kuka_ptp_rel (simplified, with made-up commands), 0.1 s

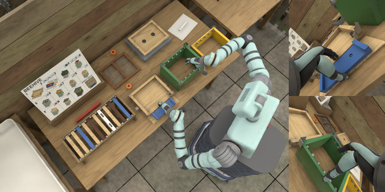R joints 73 69 -44 127 93 -109 105, 510 -190 212, 0 0 -100, 100 0 0, 81, tips 13 -10 103, 18 89 104, 3 90 105. L joints 36 29 -31 113 38 -88 60, 536 102 27, 16 -4 -99, -95 26 -16, 60, tips 13 -3 104, 18 -76 105, 4 -76 105. Torso joints 156. Base. Camera 355 601 1740, 19 -28 -94, -84 -55 -1

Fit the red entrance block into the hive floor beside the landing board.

L: GRIP(66.2)
L: SET_thumb({thumb_x 0.8, thumb_y -1.0, thumb_z 0.1})
